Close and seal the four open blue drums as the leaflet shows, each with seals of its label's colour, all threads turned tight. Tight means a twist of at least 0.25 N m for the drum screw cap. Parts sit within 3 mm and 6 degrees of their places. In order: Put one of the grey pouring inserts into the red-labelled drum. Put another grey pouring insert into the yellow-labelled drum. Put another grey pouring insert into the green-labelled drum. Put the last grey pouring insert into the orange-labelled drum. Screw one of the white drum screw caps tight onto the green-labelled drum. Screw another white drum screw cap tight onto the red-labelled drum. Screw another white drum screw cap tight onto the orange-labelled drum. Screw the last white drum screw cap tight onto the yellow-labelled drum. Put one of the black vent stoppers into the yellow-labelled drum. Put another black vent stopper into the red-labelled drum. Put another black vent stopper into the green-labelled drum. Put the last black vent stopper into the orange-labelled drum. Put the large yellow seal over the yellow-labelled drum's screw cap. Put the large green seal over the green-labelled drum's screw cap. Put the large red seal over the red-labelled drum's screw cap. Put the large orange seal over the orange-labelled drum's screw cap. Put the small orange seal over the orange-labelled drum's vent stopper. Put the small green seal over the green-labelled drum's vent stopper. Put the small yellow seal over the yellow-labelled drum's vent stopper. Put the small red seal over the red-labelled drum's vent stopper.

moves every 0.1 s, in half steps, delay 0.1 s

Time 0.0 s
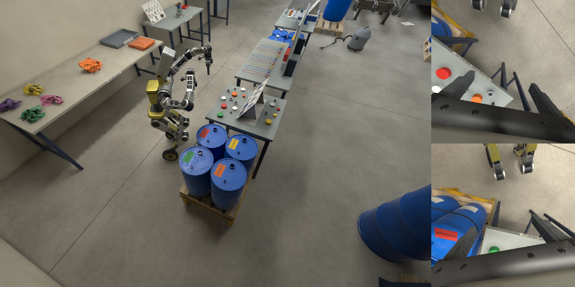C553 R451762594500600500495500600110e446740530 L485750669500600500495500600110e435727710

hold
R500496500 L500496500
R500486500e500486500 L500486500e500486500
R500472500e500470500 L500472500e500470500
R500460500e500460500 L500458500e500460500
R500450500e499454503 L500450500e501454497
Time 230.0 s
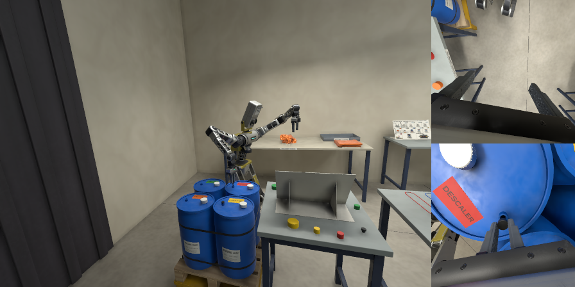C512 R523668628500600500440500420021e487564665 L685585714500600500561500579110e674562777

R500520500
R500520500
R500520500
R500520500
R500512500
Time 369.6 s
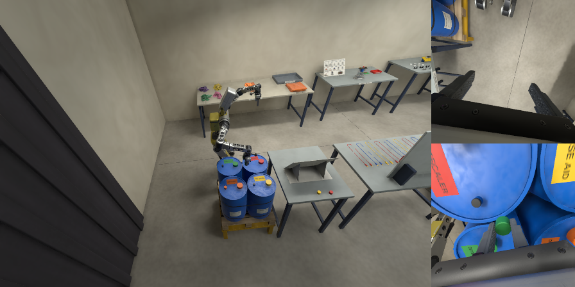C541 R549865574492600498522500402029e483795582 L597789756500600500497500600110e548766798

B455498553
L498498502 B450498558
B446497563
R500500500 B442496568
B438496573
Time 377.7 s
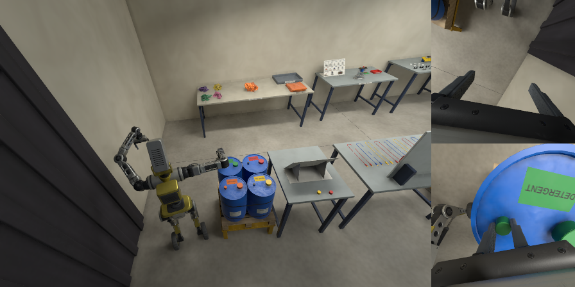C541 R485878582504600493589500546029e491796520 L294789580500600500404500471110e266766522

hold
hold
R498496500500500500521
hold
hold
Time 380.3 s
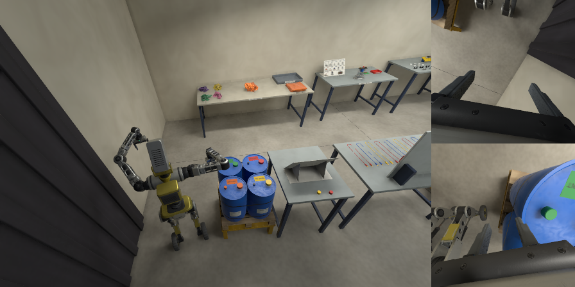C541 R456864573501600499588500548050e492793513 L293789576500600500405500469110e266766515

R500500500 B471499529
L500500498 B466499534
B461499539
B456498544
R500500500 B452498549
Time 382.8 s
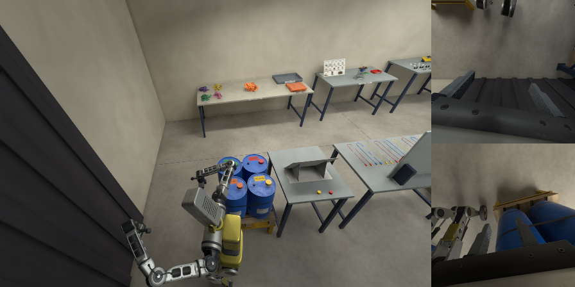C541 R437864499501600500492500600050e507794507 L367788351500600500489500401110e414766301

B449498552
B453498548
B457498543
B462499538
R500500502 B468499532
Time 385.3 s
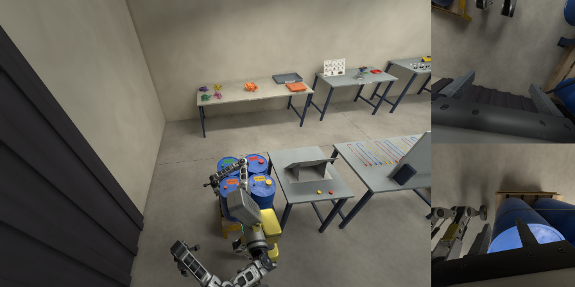C541 R473864489501600501471500596050e542793512 L436789330500600500511500401110e491766293

B447500483
B443501482
B440501481
B437501480
B434501479
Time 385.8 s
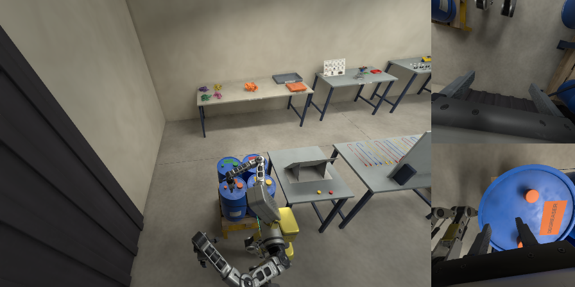C541 R510864496501600500477500597050e582793515 L463789340500600500504500400110e515766299

L500500502 B431502478
R502500500 B429502477
B427502477
B426501477
B426501476
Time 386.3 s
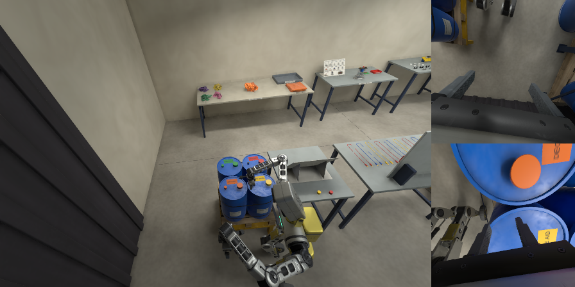C541 R553864501501600500485500599050e622793514 L494789349500600500497500400110e540766304

B425502476
B425502476
B426502477
B427501477
B428501477
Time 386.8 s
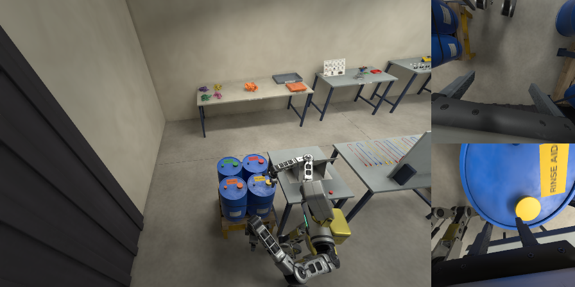C541 R609864503501600500494500600050e683793509 L535789357500600500487500401110e580766308

B429502477
B432502478
B434501479
B437501480
B441501481
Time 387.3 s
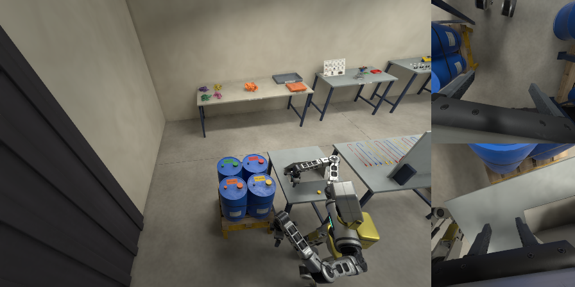C541 R655864500501600500503500600050e729793500 L570789361500600500479500402110e610766308

L500500498 B445501483
B448501484
R498500500 B452501485
B457500486
B462500488
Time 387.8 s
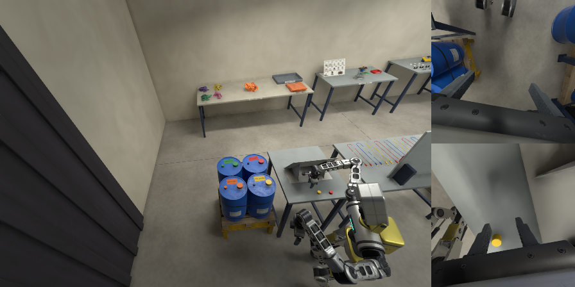C541 R691864495501600500509500600050e763793491 L597788362500600500473500404110e632766307

B467500489
B471500491
B477500493
B482500494
B488500496
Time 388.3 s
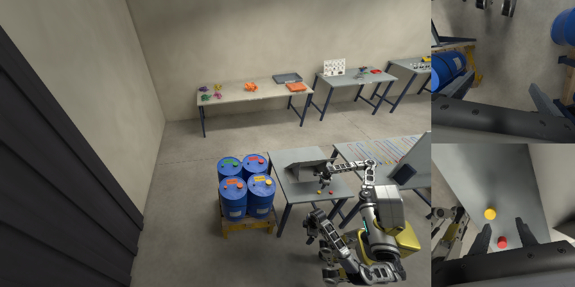C541 R709864492501600500512500599050e778793486 L611788361500600500470500405110e643766306

B494500498
hold
hold
hold
hold
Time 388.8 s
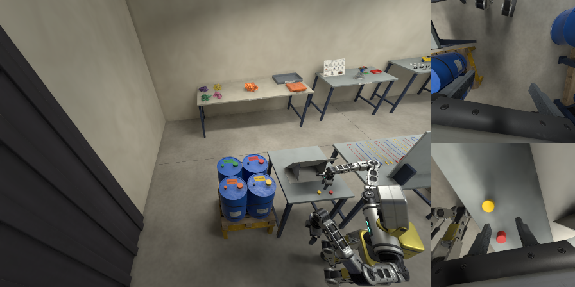C541 R713864491501600500513500599050e782793485 L613789362500600500469500405110e645766306

R483500487
R466500476500500502500
R460500470
R462500472
R477498481
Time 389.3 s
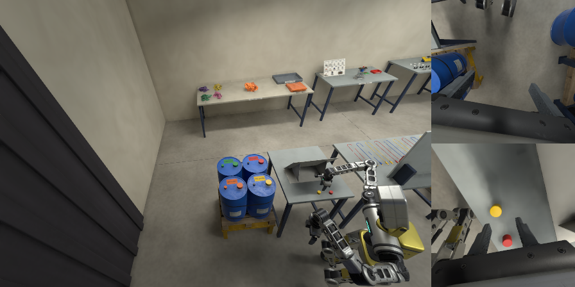C541 R706864486500600500513500599050e776797489 L614789362500600500469500405110e645766306

R492500493
hold
hold
R500528500
R500556500500500502500
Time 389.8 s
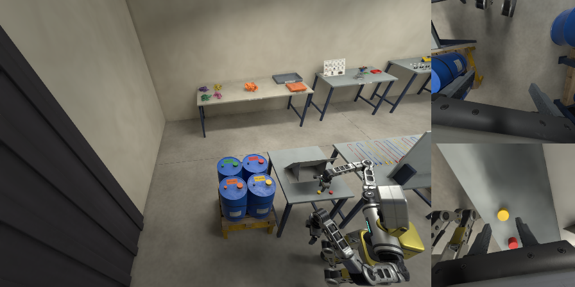C541 R704865485500600500513500599050e775797489 L614789362500600500469500405110e645766306

R500564500
R500554500
R500538500
R500522500
R500510500
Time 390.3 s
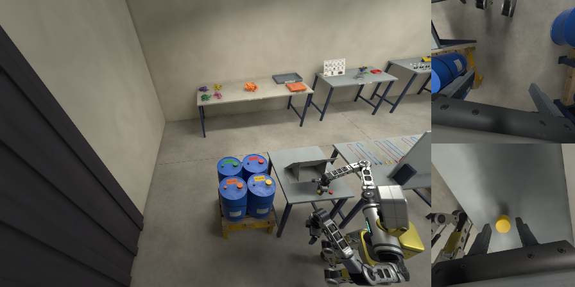C541 R704878485500600500513500599050e772799491 L614789362500600500469500405110e645766306

hold
R500500500
hold
hold
hold
R498500500
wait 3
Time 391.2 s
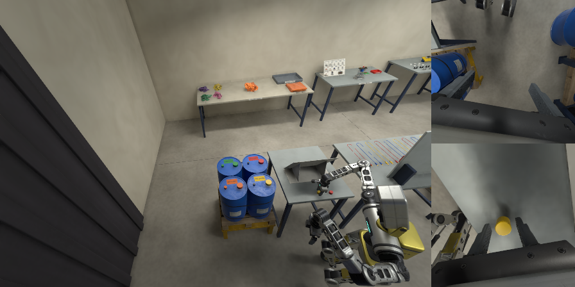C541 R704879485500600500513500599050e771799491 L614789362500600500469500405110e645766306

R500500500500500500466
hold
hold
hold
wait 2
R500468500
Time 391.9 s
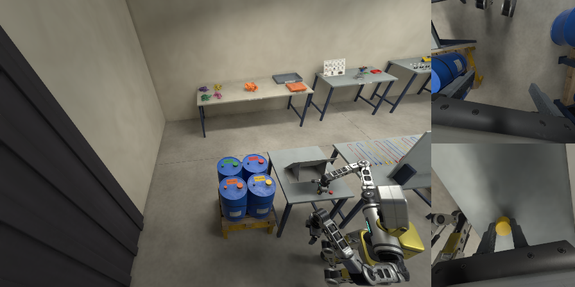C541 R704879485500600500513500599029e771799491 L614789362500600500469500405110e645766306

R496438502
R478428507
R455438513
R429464521
R414488528
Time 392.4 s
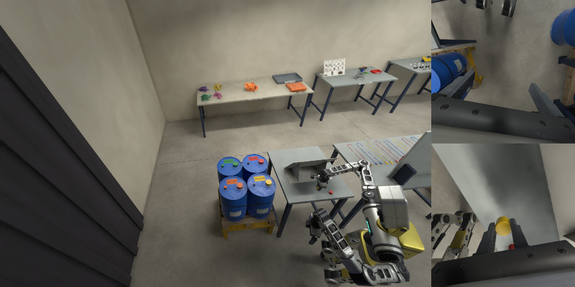C541 R695864488499600500513500599029e767801493 L614789362500600500469500405110e645766306

R406500530
R406500530
R406500530e410526508
R408500530e408524500
R414498530e418518495
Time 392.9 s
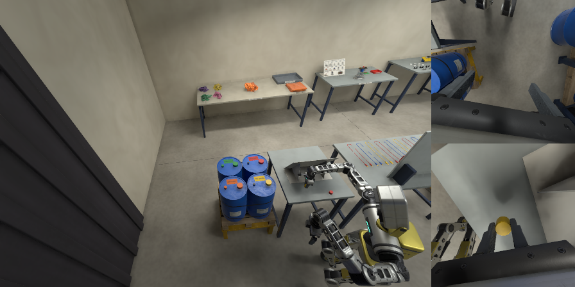C541 R670864496500600500513500599029e742811496 L614789362500600500469500405110e645766306

R429504523
R457500515
R486500505
R500500502
hold
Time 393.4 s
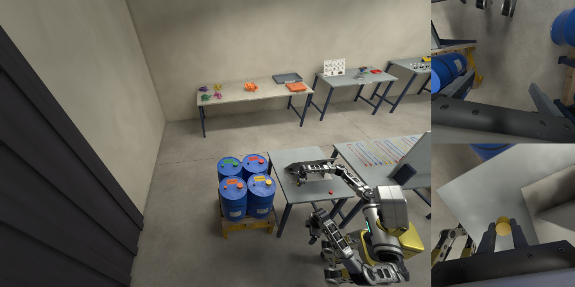C541 R660864499500600500513500599029e732813495 L614789362500600500469500405110e645766306

hold
hold
B503500502
B512500507
B524500515
B536501524
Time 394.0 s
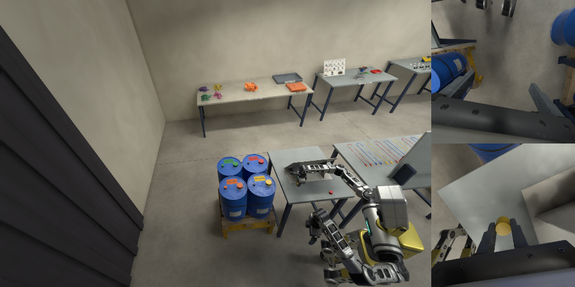C541 R656864499499600500512500599029e725813496 L611788361500600500470500405110e642766305

R496502498500498498500 B546501531
R496500498 L498502498 B555502536
B561502539
B564503542
L498500498 B565503543
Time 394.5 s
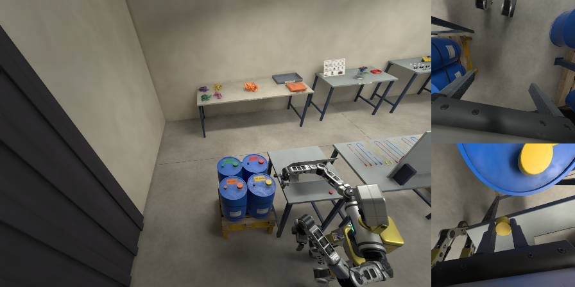C541 R617864495500600500500500600029e689813500 L589789353500600500481500402110e627766301

B563502542
B559502539
R502500500500500502500 B552502535
B544502529
B533501522
